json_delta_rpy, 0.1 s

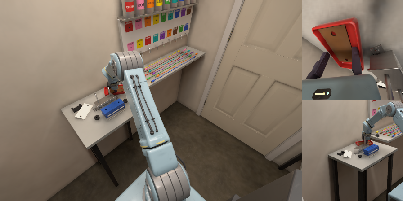R 694 -206 19, 24 -13 -96, -84 48 -27, 61. Base. Camera -1 127 635, 52 -50 -69, -70 -72 0

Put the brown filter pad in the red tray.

{"arm": {"grip": 1.00}}
